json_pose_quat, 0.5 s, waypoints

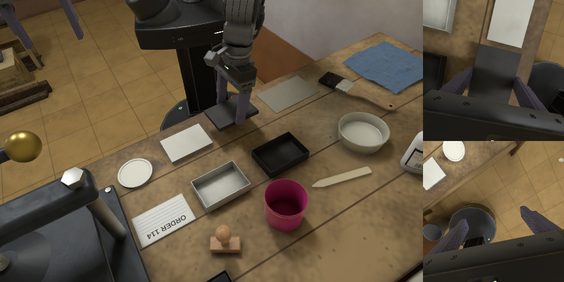R 430 -366 280, 0 0 -100, 0 -100 0, 110. L 553 19 63, 8 -16 -98, -94 -35 -1, 84. Camera 1120 -68 601, -66 3 -75, 16 98 -10
{"right": {"position": [0.430, -0.366, 0.280], "rotation": [0.001, -1.000, 0.000, 0.001], "gripper": 0.110}, "left": {"position": [0.553, 0.019, 0.063], "rotation": [0.045, 0.817, -0.570, 0.078], "gripper": 0.084}}

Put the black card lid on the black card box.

{"right": {"rotation": [0.000, -1.000, 0.000, 0.000]}, "left": {"position": [0.658, 0.098, 0.058], "rotation": [0.034, 0.811, -0.573, 0.113], "gripper": 0.081}}
